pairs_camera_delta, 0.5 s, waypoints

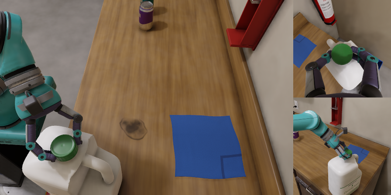R -158 95 424, 39 89 25, -82 45 -35, 38, tips 0 -27 121, 10 25 122, -10 26 120. Camera 1596, 4 -57 -82

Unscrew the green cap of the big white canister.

position x=+3 y=+9 z=+10 rotation rx=+0.3 ry=-3.4 rz=-3.1 grip=-14 thumb thumb_x=+0 thumb_y=+41 thumb_z=-23 index index_x=+0 index_y=-34 index_z=-14 middle middle_x=+0 middle_y=-34 middle_z=-11
